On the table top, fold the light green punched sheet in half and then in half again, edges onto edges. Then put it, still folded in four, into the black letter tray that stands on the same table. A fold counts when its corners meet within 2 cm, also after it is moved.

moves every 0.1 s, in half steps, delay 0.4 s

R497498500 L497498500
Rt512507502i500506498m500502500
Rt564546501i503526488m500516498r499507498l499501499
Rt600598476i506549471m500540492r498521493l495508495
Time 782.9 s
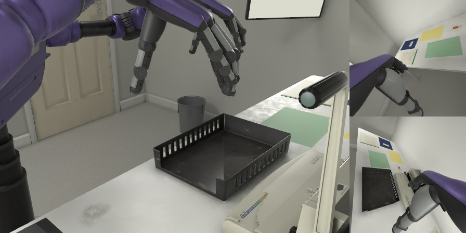C523 R507562442500600500600500504168t526482716i537682718m507683719r478684713l451681680e427537338 L547584627500600500400500496168t526519716i537318718m507317719r478316713l451319680e443570707

Rt584639441i509557458m501559479r494551475l489518487
Rt512645419i507540468m501561465r493550471l483532473
R497498500t466601439m501532477r494539470l484528474
Rt468544474i501508491m500517484r497516486l490516483
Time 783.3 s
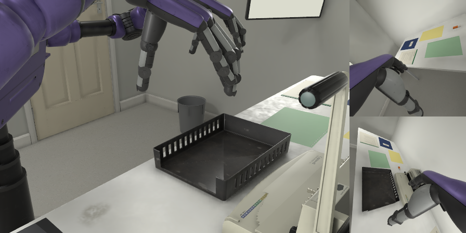C523 R507562442500600500600500504160t573509720i538698712m507695718r478689712l451679681e427537338 L547584627500600500400500496168t526519716i537318718m507317719r478316713l451319680e443570707

Rt485510497i501505494m500503497
Rt497490513i502489510m500451531r501478518l499499500
Rt486480523i504467526m500352526r506394537l504457524
Rt471470526i505466525m501318452r512329485l520384510
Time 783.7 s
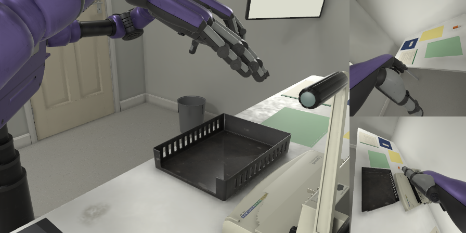C523 R507562442500600500600500503052t609675633i546746676m508760686r470747677l433710656e427537338 L547584627500600500400500496168t526519716i537318718m507317719r478316713l451319680e443570707

Rt455472519i503468518m502376400r511355410l528364451
Rt458489508i500478510r507435395l519416414
Rt471496499l512478438
Rt487490492i499493503m500500488l504501481
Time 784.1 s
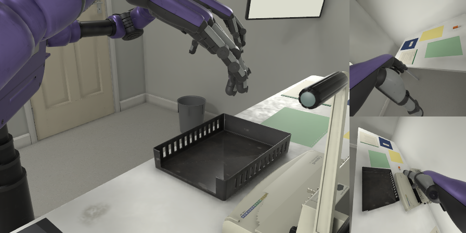C523 R507562442499600500600501504000t602658653i550722698m508648719r473672712l435679678e427537338 L547584627500600500400500496168t526519716i537318718m507317719r478316713l451319680e443570707

Rt503490496i500498501m500502491r500501497l502501497
Rt501495498l501501497 Lt512493502i501494498m500498500
Rt501496499 Lt564454501i503474488m500484498r499493498l499499499
Rt499497500l500500497 Lt600402476i507449470m500460492r498479493l495492495
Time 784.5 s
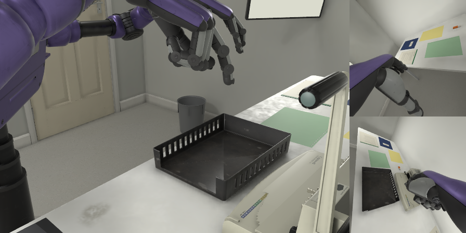C523 R507562442500600499600500504000t557646667i551694711m509568620r482565604l461564602e427537338 L547584627500600500400500496168t526519716i537318718m507317719r478316713l451319680e443570707

Rl500501497 Lt584361441i508443458m500441479r494449475l489482487
Lt512355419i506462469m501439465r493450471l482468473
Rl500501498 Lt466399439i503484484m501467477r494461470l484472474
Lt468456474i501493492m501483485r497484486l490484484
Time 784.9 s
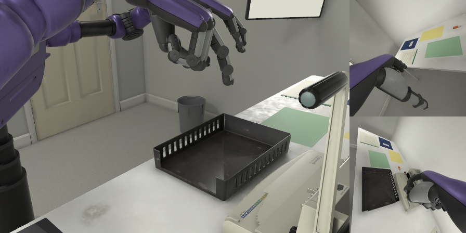C523 R507562442500600500600500504000t558638664i551692712m509570612r483566602l462565599e427537338 L547584627500600500400500496168t551505720i538309715m507312719r478314712l451320680e443570707

Lt485490496i501496495m500497497
Lt497510513i503509508m500539526r501522518l499501500
Lt486520523i504530523m500640530r506606537l505547527
Lt472530527i505533524m501683460r512671485l521620514
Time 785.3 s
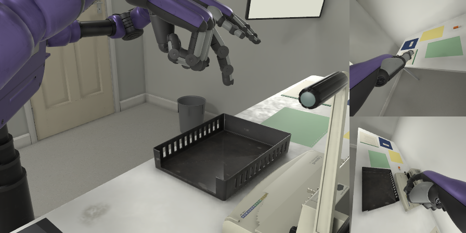C523 R507562442500600500600500504000t558636665i551692712m509570612r483566602l461566596e427537338 L547584627500600500400500496059t617333638i546256678m508240687r470256681l435293660e443570707

Lt460525517i502533518m502632397r511645411l529637454
Lt472517507i501517507m501545408r507565397l519585416
Lt487510502l512522439
Lt497505502i500503500m500499491l504500481
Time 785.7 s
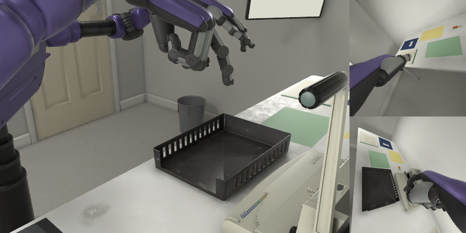C523 R507562442500600500600500504000t558636665i551692712m509570612r483566602l461566595e427537338 L547584627499600500400499496000t593338653i549282701m508343720r473328712l435321676e444570707

Lt499505502i500501500r500499496l501498492
R498498501 Lt499503500l500497495
R500498503 Lr500500498l500498496
R505500506501496502500 Ll501500498
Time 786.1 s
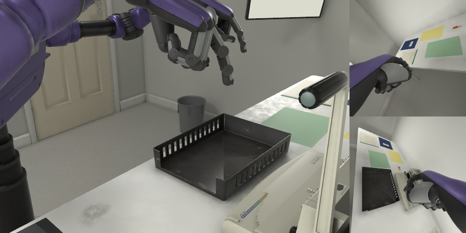C523 R507562442500600500600500504000t558636665i551692712m509570612r483566602l461566595e427537338 L547583627500600500400500496000t559359664i550307712m509430614r482435606l461436602e444570707

R511500511501494504500
R517502515502494506500
R520504520502492506500
R526506523502490506500
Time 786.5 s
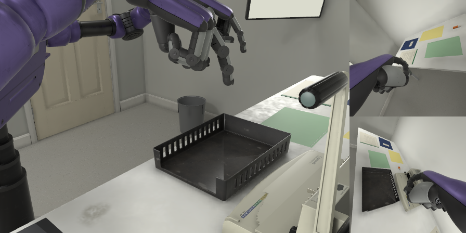C523 R508562443500600500600500504000t558636665i551692712m509570612r483566602l461566595e428537338 L547584627500600500400500496000t558363665i550307712m509430612r482434603l461434596e443570707

R531508527503488508500
R535508531503486508500e542502531
R540510535505486506500e541506529
R542512538508484507500e545508536
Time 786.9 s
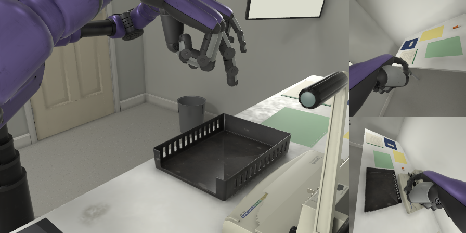C523 R512563446494600501599506510000t558636665i551692712m509570612r483566602l461566595e432537340 L547584627500600500400500496000t558363665i550307712m509430612r483434602l462434595e443570707

R548516542508484507500
R553520545508484507500
R555522548509484505500e554520547
R558524551511482504500e553518545
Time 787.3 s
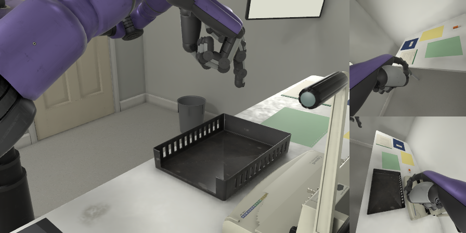C523 R520566454485599502596514522000t558636665i551692712m509570612r483566602l461566595e439536346 L547584627500600500400500496000t558363665i550307712m509430612r483434602l462434595e443570707

R560528552512482503500e552520551
R565532554512484503500e552524554
R566536555514486502500e551526556
R565540558514486499500e551530559
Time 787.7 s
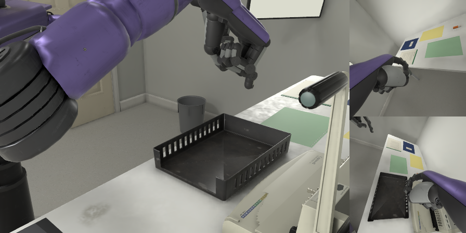C523 R531570464476597504590521537000t558636665i551692712m509570612r483566602l461566595e450538356 L547584627500600500400500496000t558363665i550307712m509430612r483434602l462434595e443570707

R567540557515486496500e551530562
R567546557515488496500e545530561
R569550556515490496500e542534564
R569546556515490493500e539536566
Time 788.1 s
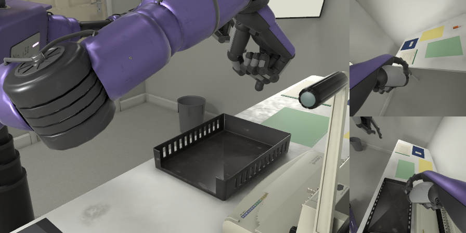C523 R546578477468594508582523552000t558636665i551692712m509570612r483566602l461566595e461540368 L547584627500600500400500496000t558363665i550307712m509430612r483434602l462434595e443570707

R565552554514492492500e540540568
R565562551513496490500e537542565
R565562548513496490500e530540565
R558548546513496487500e530536568
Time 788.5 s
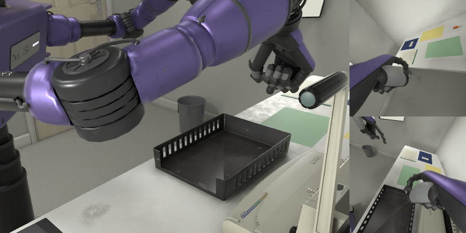C523 R559587489465593512575520563000t558636665i551692712m509570612r483566602l461566595e471544382 L548584627500600500400500496000t558363665i550307712m509430612r483434602l462434595e443569707

R552548544510498487500e523536566
R552560541509500485500e522538561
R553560535507500487500e520540565
R545552531507502487500e518540562
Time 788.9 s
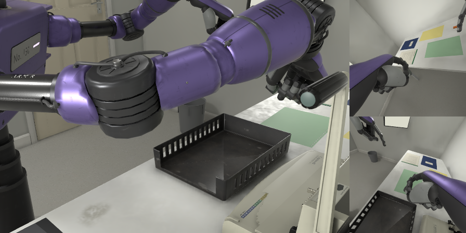C523 R576600502465592519569511572000t558636665i551692712m509570612r483566602l461566595e478550396 L548584627500600500400500496000t558363665i550307712m509430612r483434602l462434595e443570707

R539546528507502487500e515534559
R534540524505502486500e514532560
R532542521503502488500e511534560
R528538519503502488500e511530557
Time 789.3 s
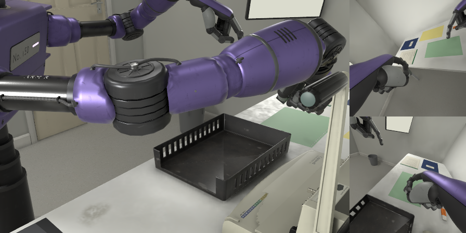C523 R587612510469592523567504575000t558636665i551692712m509570612r483566602l461566595e483556410 L547584627500600500400500496000t558363665i550307712m509430612r483434602l462434595e443570707

R521532514e507528555
R515524513503504490500e509524551
R512520509501502492500e504524550
R509514505501502492500e507520548
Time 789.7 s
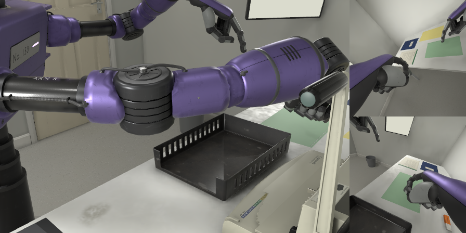C523 R597623517475593527566496575000t558636665i551692712m509570612r483566602l461566595e485560419 L547584627500600500400500496000t558363665i550307712m509430612r483434602l462434595e443570707

R505512504
R502508503
hold
hold
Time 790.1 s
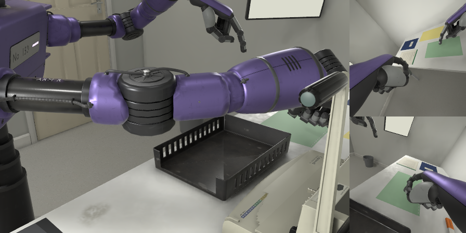C523 R602629520479594528566492575000t558636665i551692712m509570612r483566602l461566595e486563424 L547583627500600500400500496000t558363665i550307712m509430612r483434602l462434595e443569707

hold
hold
hold
hold
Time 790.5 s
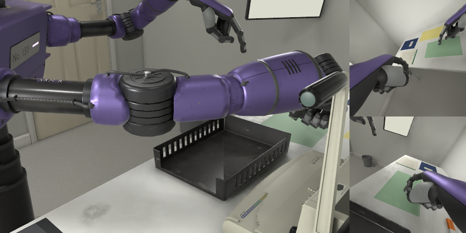C523 R603631521480594529566491575000t558636665i551692712m509570612r483566602l461566595e486564425 L547584627500600500400500496000t558363665i550307712m509430612r483434602l462434595e443570707

R493494501
R493494501
R493494501
hold
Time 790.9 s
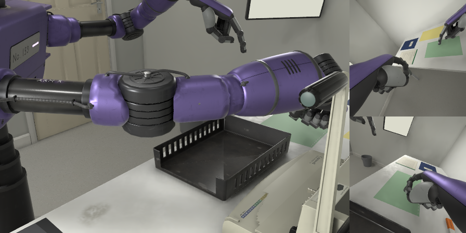C523 R603631520481594529566491574000t558636665i551692712m509570612r483566602l461566595e486564425 L547584627500600500400500496000t558363665i550307712m509430612r483434602l462434595e443570707

hold
R495500496 L494502499499502498500
R492516496500500497500 L474520492498512491500
R491532495 L455542487495522484500
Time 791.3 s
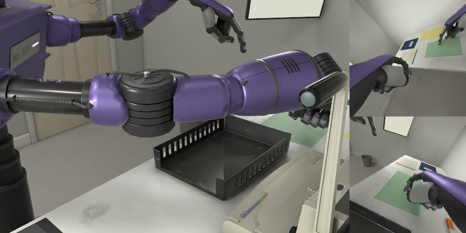C523 R603630521481594529566491574000t558636665i551692712m509570612r483566602l461566595e486564424 L547584627500600500400500496000t558363665i550307712m509430612r483434602l462434595e443570707

R490532497 L448554485493528478500
R496520498502502499500 L453560488491528479500
R494506499 L459564489491528482500
R493500501 L467566490491528485500
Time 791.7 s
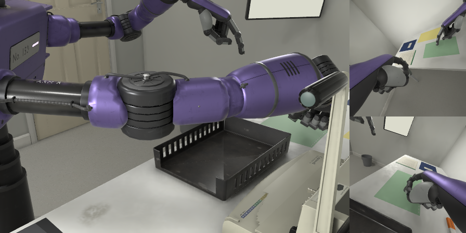C523 R602633520482594528566490575000t558636665i551692712m509570612r483566602l461566595e485565423 L544587626504600499400504503000t558363665i550307712m509430612r483434602l462434595e441572709

R488500507499502498500 L475570497491528485500e413536542
R483500513499504498500 L483572501491528482500e413530537
R473498521 L490574503490528480500e419528530
R468498527500502500500i499498501 L498576507490528480500e432522523
